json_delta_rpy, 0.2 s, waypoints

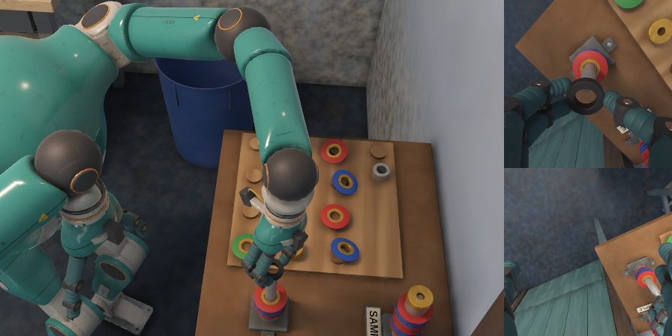R 393 -194 299, 0 0 -100, 0 100 0, 126, tips 0 -75 146, 12 74 147, -12 74 147. L 574 -22 177, -3 -6 -100, 36 93 -7, 27, tips 0 22 145, 12 -23 146, -12 -23 146. Base. Camera 768 -486 1089, -28 54 -79, 88 47 1

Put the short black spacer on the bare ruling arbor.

{"right": {"position": {"x": 0.3, "y": 0.5, "z": -0.3}}, "left": {"position": {"x": 0.2, "y": -0.7, "z": -15.3}, "rotation": {"roll": -0.1, "pitch": -0.2, "yaw": 0.0}, "grip": 0.10, "thumb": {"thumb_x": 0.0, "thumb_y": -11.7, "thumb_z": -4.0}, "index": {"index_x": 0.0, "index_y": 10.8, "index_z": -3.0}, "middle": {"middle_x": 0.0, "middle_y": 9.8, "middle_z": -2.9}}, "base": {"forward": 0.3, "left": -0.2, "turn_left": 0.0}}
